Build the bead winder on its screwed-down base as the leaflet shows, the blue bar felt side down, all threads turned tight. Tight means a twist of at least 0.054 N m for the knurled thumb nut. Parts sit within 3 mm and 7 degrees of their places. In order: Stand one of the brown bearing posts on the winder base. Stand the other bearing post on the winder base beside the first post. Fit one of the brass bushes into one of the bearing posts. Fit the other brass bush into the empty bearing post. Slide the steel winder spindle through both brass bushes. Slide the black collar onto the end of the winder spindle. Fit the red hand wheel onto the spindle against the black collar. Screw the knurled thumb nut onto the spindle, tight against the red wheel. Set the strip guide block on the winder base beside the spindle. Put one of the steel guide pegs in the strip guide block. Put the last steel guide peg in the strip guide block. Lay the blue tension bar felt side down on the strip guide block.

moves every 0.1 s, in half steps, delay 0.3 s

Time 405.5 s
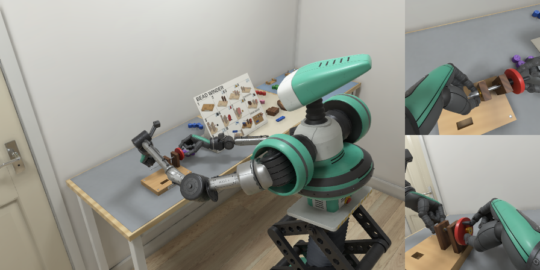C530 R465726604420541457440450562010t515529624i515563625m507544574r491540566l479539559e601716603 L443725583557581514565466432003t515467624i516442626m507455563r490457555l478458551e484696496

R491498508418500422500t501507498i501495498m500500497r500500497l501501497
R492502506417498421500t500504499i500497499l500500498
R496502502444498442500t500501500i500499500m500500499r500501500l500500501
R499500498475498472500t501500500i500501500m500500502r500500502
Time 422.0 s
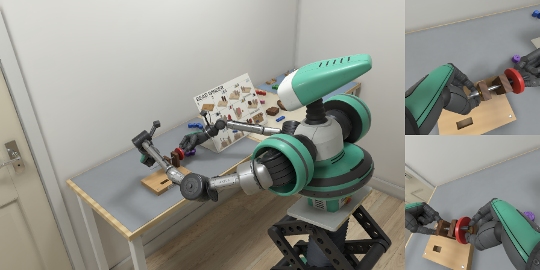C530 R465726604446544428435532569005t514532624i516561624m507544568r490540560l479540554e591709603 L443725583557581514565466432003t516466624i516442626m507455563r490457555l478458551e484696496

R504500498545500543500i500502500
R507498495572502569500
R509498492583502579500
R508498492579502575500i499500501m500500504r500500505l500499504
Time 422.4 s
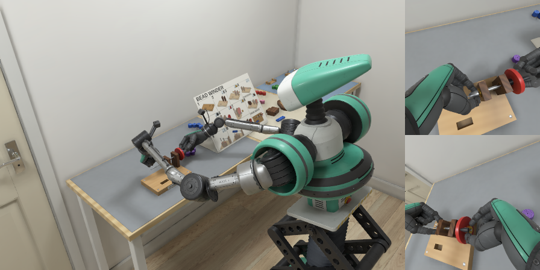C530 R465726604445546430434528570008t514530624i516563624m507544570r490540561l479540555e590707603 L443725583557581514565466431003t515466624i516442626m507455563r490457555l478458551e484696496

R507500495552500549500i499499501
R504500498521500523500i500498500
R500498500502500505500t500504499r500500501
R498500501490500491500t501509498i501494498m500500499r500501498l500501499
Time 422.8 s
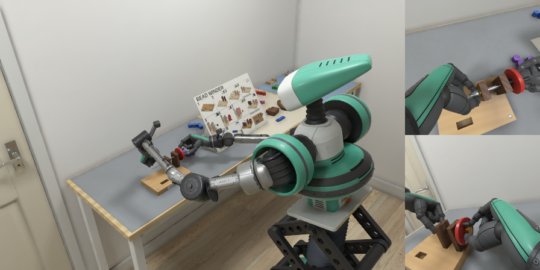C530 R465726604422543455438456564010t515529624i515564625m507543572r490540564l479539558e601717602 L443725583557581514565466432003t515466624i516442626m507455563r490457555l478458551e484696496

R495498504462500464500t501513497i501491497m500500497r500500497l501500497
R493498505433500438500l501501497e469486494
R493500505417498421500m500500497r500500497
R494502507419498420500t501507498i501494498l500500499
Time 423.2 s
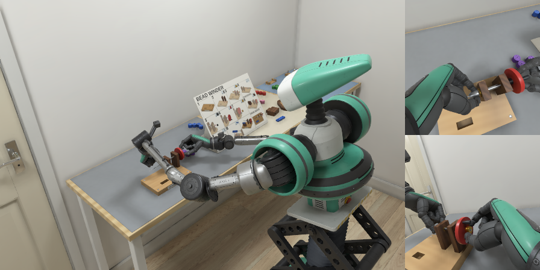C530 R465726604422543454438456565005t515532624i516561625m507544573r490540565l479539559e602716603 L443725583557581514565466432003t516466624i516442626m507455563r490457555l478458551e484696496

R496502502445498445500t501502500i500498500m500500501r500501500l500499500
R499500498476500476500t501500500i500501500r500500502l500499501
R501500497498500495500t501499500i500502500
R502500499510500507500t500498500i500502500
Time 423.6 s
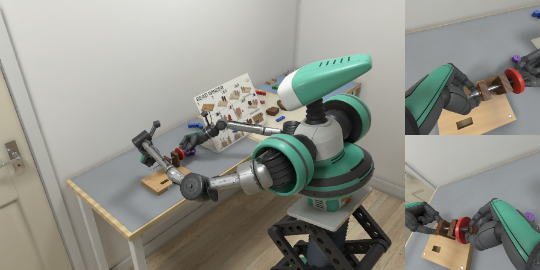C530 R465726604446545429434530569005t514533624i516561624m507544570r491540562l479539556e592709603 L443725583557581514565466432003t516466624i516442626m507455563r490457555l478458551e484696496

R502498499539500535500i500502500
R505498498568502564500
R508498494582502578500i500501500
R509500492580500578500t501500500i499502501m499500503r499500502l500501502
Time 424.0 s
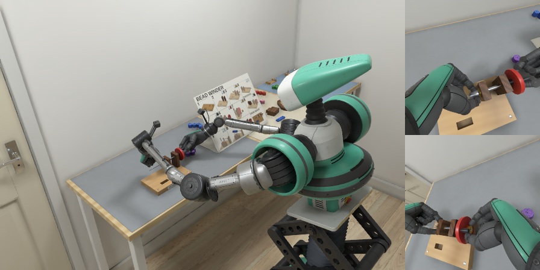C530 R465726604446545429435531569008t514531624i516563624m507544572r491540564l479539557e590707603 L443725583557581514565466432003t515466624i516442626m507455563r490457555l478458551e484696496

R506500493558500558500i500499501
R504500498528502529500
Rt500501500i500499500l500500501
R501500497497500497500t500506499i500497499m500500499r500500499l501500500
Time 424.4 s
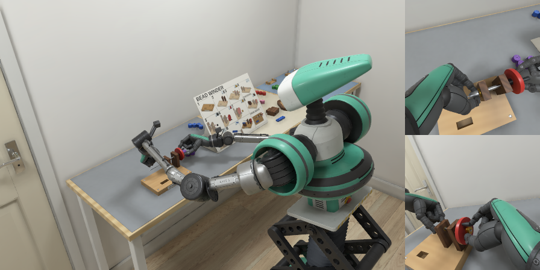C530 R465726604423544453437458565010t515530624i515565625m506544573r490540565l479539558e601717602 L443725583557581514565466432003t515466624i516442626m507455563r490457555l478458551e484696496

R496498502469498470500t501510498i501493498m500500497r500500497l500500497e492496501
R494498507437498440500t501511497i501491497l501500497e475480507
R492496508417500421500m500500497r500500497e453454512
R492502506416500417500t502510497i501492497m500500497r500500497l501501498
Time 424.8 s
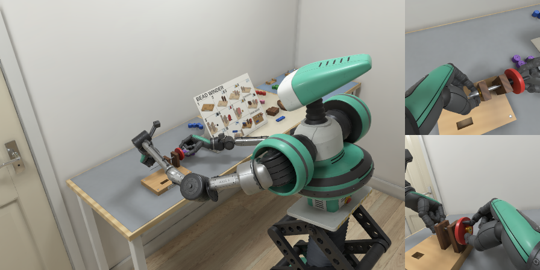C530 R465727603421542455439453564007t515531624i516562625m506544574r490540566l479539559e602717602 L443725583557581514565466432003t515466624i516442626m507455563r490457555l478458551e484696496

R496500502441498441500t502508498i501494499m500500497l501500498
R501500497475498474500t503510497i501493498m500500497r500500497l500500498
R502500499t502509498i500495499m500500497r500501497l500500498
Rt502505499i500498499m500500497l500500498
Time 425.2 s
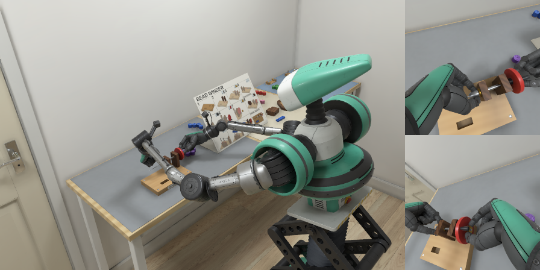C530 R465726604445545430434528570005t514533624i516560624m506544570r490540562l479540556e593709604 L443725583557581514565466432003t516466624i516442626m507455563r490457555l478458551e484696496

R500500500500500500500t502503500i500499500m500500497r500501498l500501498
Rr500501499l500501499
R499500498499500498500t501501500i500499500m500500501l500500501
R499500498497500497500t500500499i500499500r500499501
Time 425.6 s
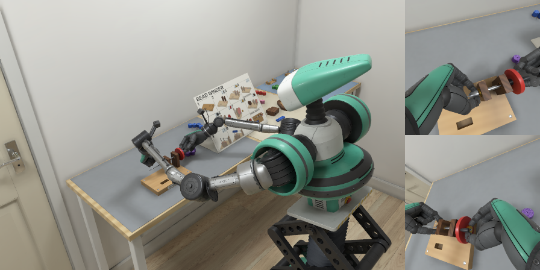C530 R465726604448545428436535568005t514533624i516562625m506544566r490541559l479540553e590706604 L443725583557581514565466432003t515466624i516442626m507455563r490457555l478458551e484696496

R499500498499500498500t500499500i500501500r500499501
R499500498504500505500t500499500i500502500
R502498499531500530500t500498500i500503500
R505498498563502560500
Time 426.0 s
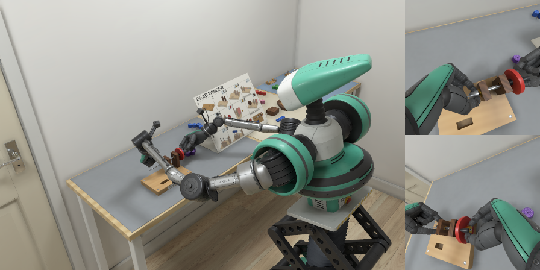C530 R465726604448544427436537568006t514532624i516562625m506544567r490541559l478540554e589705604 L443725583557581514565466432003t515466624i516442626m507455563r490457555l478458551e484696496

R510500493583502579500t500498500i500503500
R509498492586500582500t501500500i499501500m500499507r500500507l501499506
R508500492561500560500i499497500
R505500496531502530500i500498500m500500506
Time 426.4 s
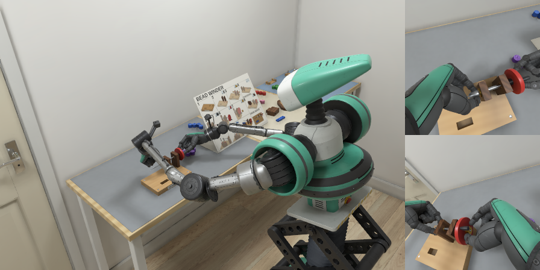C530 R465726604436548441431498573010t514529624i516565625m506544567r490541559l478540554e595711603 L443725583557581514565466431003t515466624i516442626m507455563r490457555l478458551e484696496

R502500499i500497500r500500502
R500500500497500499500t500503500i500499500
R497498503476500480500t501509498i501493498m500500498r500500498l500500498
R496498506456500458500t501513497i501490497m500500497r500500497e487494499
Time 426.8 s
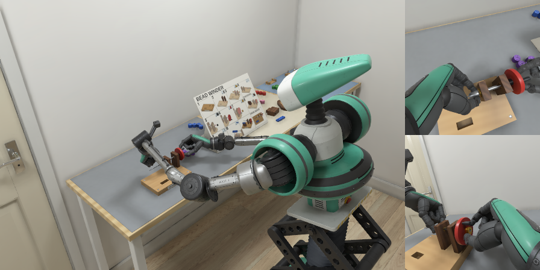C530 R465726603420542457440450562010t515529624i516563625m506543574r490540566l479539560e602717603 L443725583557581514565466432003t515466624i516442626m507455563r490457555l478458551e484696496

R497496503444498446500t501512497i502490497m500500497l501500497
R495498504440498443500i501490497m500500497r500500497l501501497
R495500504440498443500t503512496m500500497r500500497
R495502504445500445500t503511497i501492498l500500498
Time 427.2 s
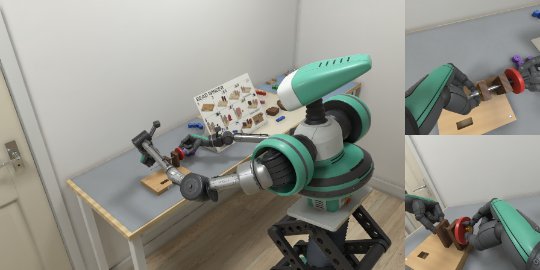C530 R465726604428546448433476570005t514532624i516560624m506544572r490540564l479539558e600717602 L443725583557581514565466432003t516466624i516442626m507455563r490457555l478458551e484696496

R498502501463500460500t502505499i501497499m500500501r500500501l500499500
R499502498482498479500t500499500i500501500l500499501
Rt501498500i500502500l500500502
R501500497504500505500t501498500i500503500r500500501
